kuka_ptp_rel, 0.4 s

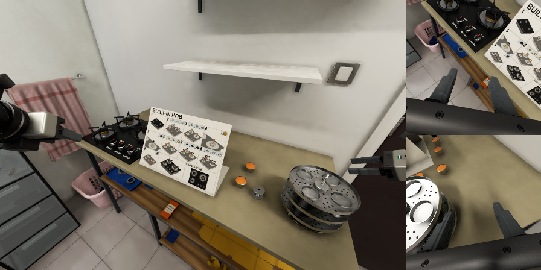R joints 39 76 -42 39 -40 74 -91, 451 -610 161, 65 47 -60, 59 -81 0, 64. L joints 94 72 -79 120 -115 72 50, 506 304 326, 71 1 -71, 0 -100 -1, 53. Torso joints 464. Base. Camera 129 -12 540, 84 -12 -53, -14 -99 0

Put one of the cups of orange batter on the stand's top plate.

R: PTP_REL {A1 0.12, A2 -0.07, A3 -0.01, A4 -0.09, A5 -0.10, A6 0.06, A7 0.04}
L: PTP_REL {A1 0.03, A2 -0.07, A3 0.01, A4 0.02, A5 -0.03, A6 0.08, A7 0.06}
SET_base({forward 0.0, left 0.0, turn_left 9.47})
